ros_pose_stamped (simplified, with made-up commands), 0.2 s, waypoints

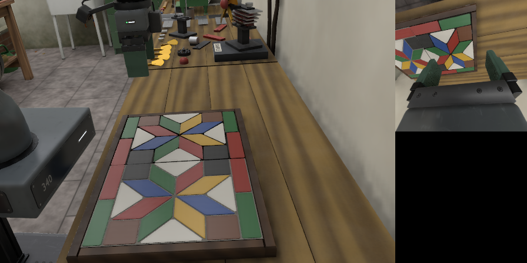R 350 115 152, 0 0 -100, -11 99 0, 94. Camera 541 -528 365, -12 86 -50, 99 10 -6
pose: {position: {x: 0.3495, y: 0.1149, z: 0.1522}, orientation: {x: -0.055, y: 0.998, z: 0.000, w: 0.002}}
gripper: {position: 0.0937}

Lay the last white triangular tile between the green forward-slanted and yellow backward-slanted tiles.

finished: true
